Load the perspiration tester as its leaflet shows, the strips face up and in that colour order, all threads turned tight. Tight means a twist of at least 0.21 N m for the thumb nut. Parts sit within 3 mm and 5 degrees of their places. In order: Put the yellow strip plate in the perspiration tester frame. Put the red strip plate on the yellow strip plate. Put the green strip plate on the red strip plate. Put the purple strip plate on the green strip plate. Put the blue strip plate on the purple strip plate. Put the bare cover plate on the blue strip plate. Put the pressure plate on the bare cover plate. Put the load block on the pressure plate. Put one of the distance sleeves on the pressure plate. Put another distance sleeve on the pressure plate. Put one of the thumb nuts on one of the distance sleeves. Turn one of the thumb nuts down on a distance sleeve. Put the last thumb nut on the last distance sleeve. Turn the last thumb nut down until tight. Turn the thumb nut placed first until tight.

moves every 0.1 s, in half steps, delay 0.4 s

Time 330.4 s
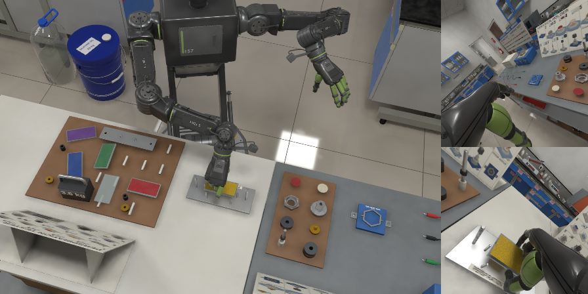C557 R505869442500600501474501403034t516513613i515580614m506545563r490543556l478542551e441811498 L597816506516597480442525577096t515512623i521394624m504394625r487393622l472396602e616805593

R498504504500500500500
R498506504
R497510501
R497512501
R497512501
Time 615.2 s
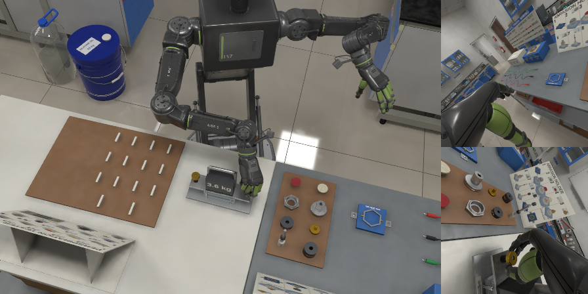C557 R528859436476596488547500412025t515525624i524566625m507564625r490540566l479539560e455815490 L635816499516597480441525577096t515512623i521394624m504394625r487393622l472396602e653807586

R500496500500514500500i498483495r500500497
R502496501500528500500r500500497l501501498
R502496501500534500500t506531488i497483494m500488494l500500498
R502496501500534500500t508535485i497482493m499486493r500500497l500500498
R502496501500534500500t509539482i496480492m499484492l500500498
R504496502500534500500t510541481i496480492m499484492r500501497l500501498
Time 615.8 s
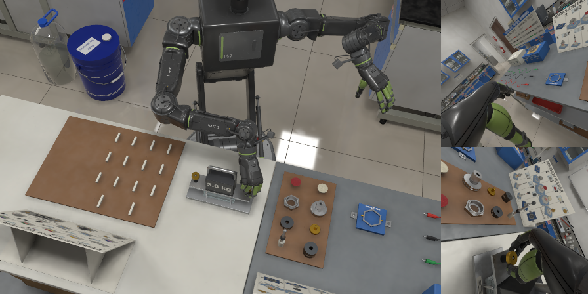C557 R528860436475596489543501410020t513528624i524565625m506562624r490540563l479539557e456815490 L635816499516597480441525577096t515512623i521394624m504394625r487393622l472396602e653807586

R504496502500534500500l500501498e540490499
R504496502500534500500t511540481i497479492l500501498
R504496502500534500500r499501498
R505496502500532500500
R505496502500520500500
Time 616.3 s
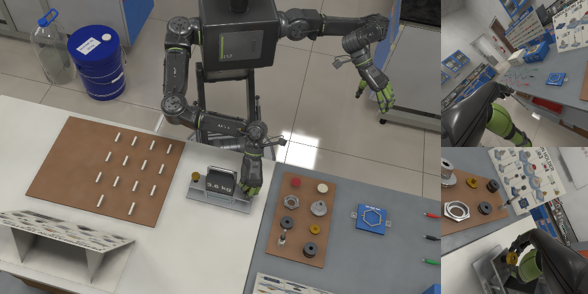C557 R528860436473596497514501401019t511528624i524564625m505562624r490541559l479540553e465815490 L635816499516597480441525577096t515512623i521394624m504394625r487393622l472396602e653807586

R505496502500508500500t513540480r500501499l500501499
hold
hold
Rt506522493i498489496m500492496
Rt499500500i500499500m500499500l500499501
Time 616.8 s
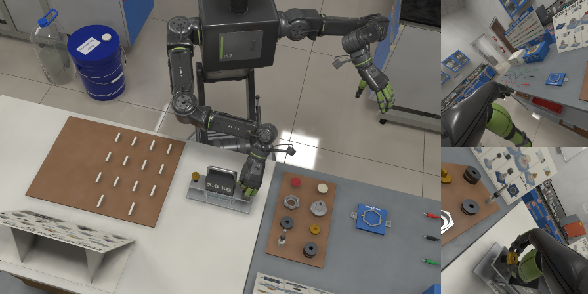C557 R528860436473596504486500401019t510528624i524564625m505562624r490542556l478541551e474814490 L635816499516597480441525577096t515512623i521394624m504394625r487393622l472396602e653807586

Rt499498500i500502500m500502500
Rt500496500i500504500m500504500
Rt502493500i500508500m500508500r500498502l501500501
Rt504494500i500506500m501508500r500499503l501499504
Rt504497500m501507500r500498507l501499503
